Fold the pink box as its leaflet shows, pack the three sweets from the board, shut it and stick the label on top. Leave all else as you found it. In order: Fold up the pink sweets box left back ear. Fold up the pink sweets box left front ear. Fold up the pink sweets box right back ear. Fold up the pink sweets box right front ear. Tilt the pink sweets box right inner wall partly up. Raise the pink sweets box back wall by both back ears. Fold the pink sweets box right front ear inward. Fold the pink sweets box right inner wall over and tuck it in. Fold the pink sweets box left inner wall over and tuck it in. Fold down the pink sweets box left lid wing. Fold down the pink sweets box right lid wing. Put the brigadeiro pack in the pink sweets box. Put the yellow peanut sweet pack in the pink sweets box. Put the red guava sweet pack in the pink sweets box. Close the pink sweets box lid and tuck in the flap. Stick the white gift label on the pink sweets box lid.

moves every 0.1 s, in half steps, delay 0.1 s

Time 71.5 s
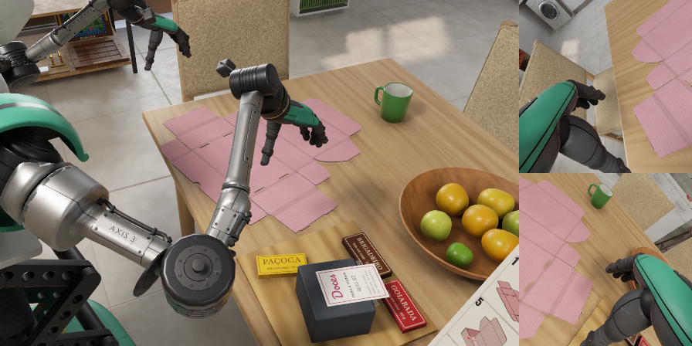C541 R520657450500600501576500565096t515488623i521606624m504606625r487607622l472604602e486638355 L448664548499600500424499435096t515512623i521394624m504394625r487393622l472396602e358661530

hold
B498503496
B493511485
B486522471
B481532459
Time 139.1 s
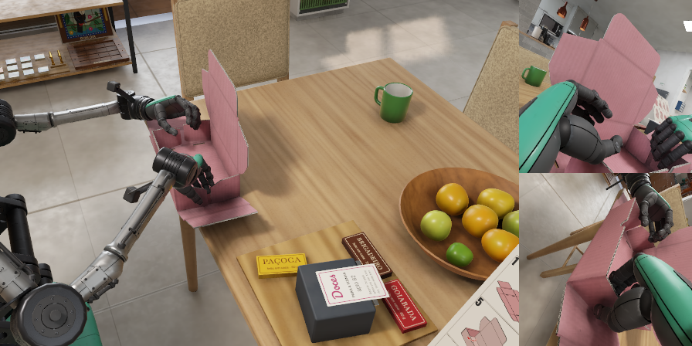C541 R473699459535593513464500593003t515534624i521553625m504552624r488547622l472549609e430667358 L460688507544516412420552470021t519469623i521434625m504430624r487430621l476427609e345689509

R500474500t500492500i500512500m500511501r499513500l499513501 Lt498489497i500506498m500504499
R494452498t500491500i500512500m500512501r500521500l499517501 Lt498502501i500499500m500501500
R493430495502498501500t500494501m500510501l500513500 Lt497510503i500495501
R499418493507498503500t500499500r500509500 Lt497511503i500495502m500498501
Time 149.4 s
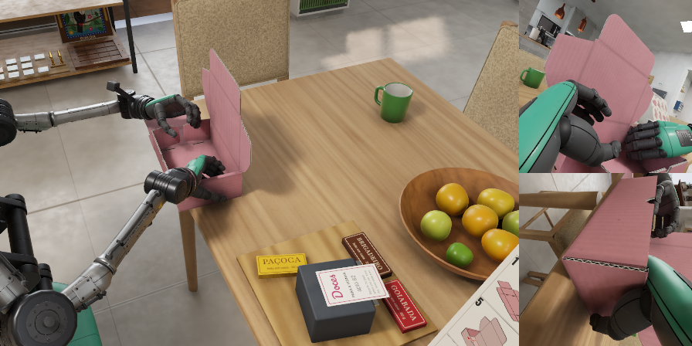C541 R484703468569567527464500593036t515521625i521572625m504572625r488573622l472575609e424672359 L460687507544516411420553470035t514479624i521428625m504428625r487427621l472426610e345689509

R503518499 Lt498504500
R501506498500500500500
R498472495496500509500 Ll496501499
R495438491495500517500t500499500
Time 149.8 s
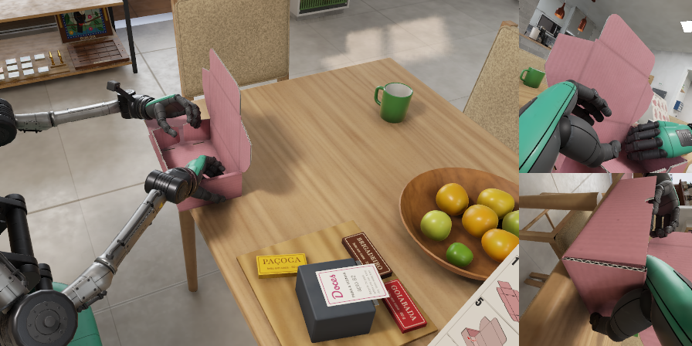C541 R483702467566570526464500593035t516522624i521572625m504572625r488573622l472575609e425672359 L460687507544516411420552470036t515479624i521428625m504428625r487427621l473426609e345689510

R491416490494502526500 Lt498504500l496500500
R488424488492502534500t499499501
R488430488493502536500
R490442492493504536500t500497500i500503500m500503500r499503500l500503500 Ll496500500
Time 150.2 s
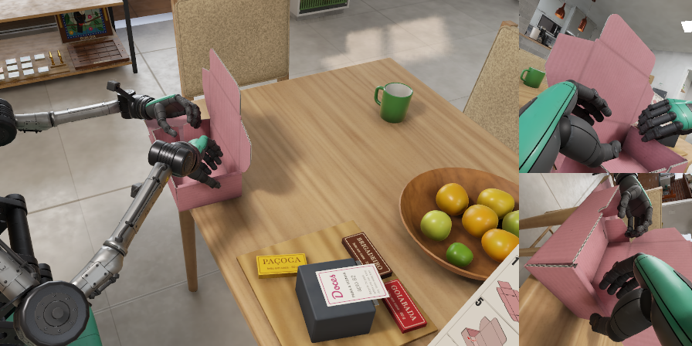C541 R481688465553582522465498593036t515521624i521572625m504572625r488573622l472575609e430667359 L460687507544516411420552470036t515479624i521428625m504428625r487427621l473425609e345689509

R489460500493504536500
R484478522494502530500t500498500
R472498556498502516500
R466510577496500509500
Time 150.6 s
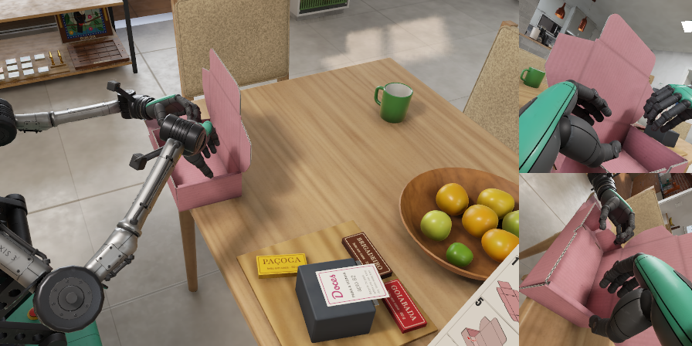C541 R476681469534592518468494594042t515518624i521575625m504575625r487575622l472577609e436664367 L460687507544516411420552470036t515479624i521428625m504428625r487427621l473425609e345689509

R474518567491500516500 Lt499503500
R490520546487498525500
R499524528485498531500
R502526520484498532500
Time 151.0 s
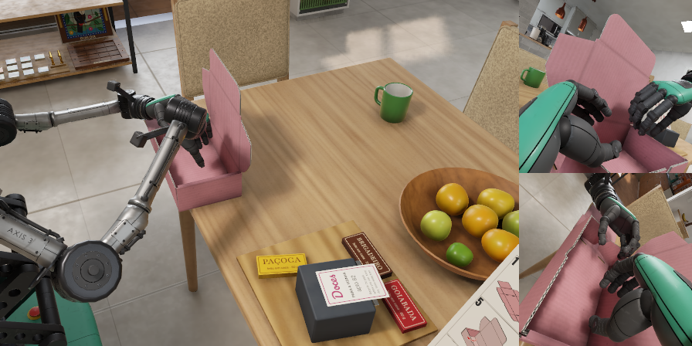C541 R472685479520598510468497595042t515518624i521575625m504575625r487575622l472578609e440664380 L460687507544516411420552470036t515479624i521428625m504428625r487427621l473425609e345689509

R504532517482498532500
R504546512484498528500 Lt498503500
R502572510490500518500
R500584506497500507500
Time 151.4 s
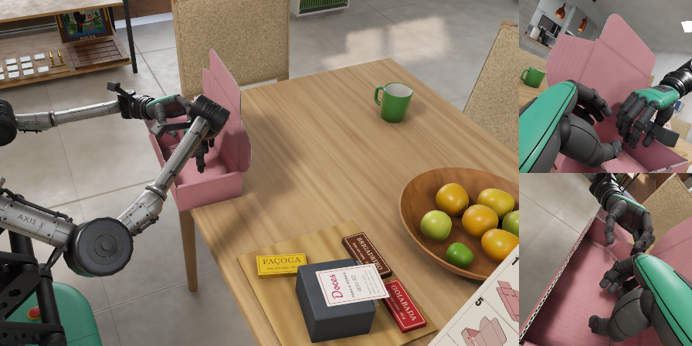C541 R472695481501600500467500594042t515518624i521575625m504575625r487575622l472578609e441663390 L460687507544516411420552470036t515479624i521428625m504428625r487427621l473425609e345689509

R499574502 Ll496500501
R502548501 L500498500497498507500t497508499i500495500m500495500r500495500l499495500
R502524501 L495466502500496522500t497510499
L491440505504494528500l498495500
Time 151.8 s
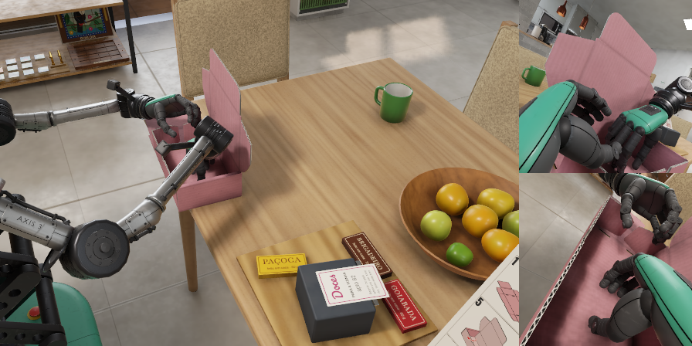C541 R471704482500600500467500594042t516517624i521575625m504575625r487575622l472578609e438666390 L459685507544519412417547469046t513485624i521424625m504424625r487424621l472421609e342689511

L490448504514494519500t501500500l499497500
Ri499501500 L490474504523498507500t502497501l500499500
Rt499502500 L491490507530502500500t502496501l501501500
Ri499501501 L490494509535504493500
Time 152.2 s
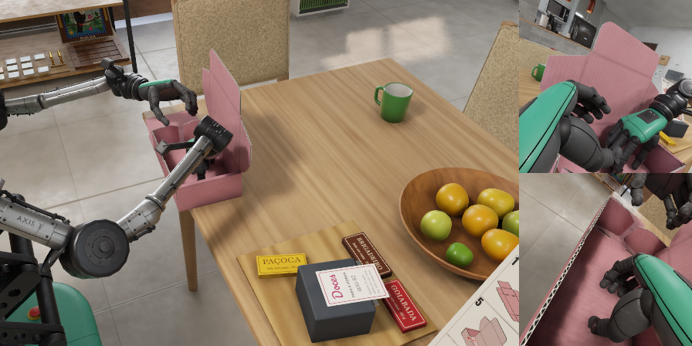C541 R471704482500600500467500594042t516517624i521575625m504575625r487575622l472578609e438666390 L457679508543535417414544474047t514485624i521423625m504423625r487423621l472419609e336685520

Rt499502500i500501501m499501501 L489498511538506492500
Ri500502501 L487498510538506492500
L486498512538506492500
Rt498503500 L486498512538504492500
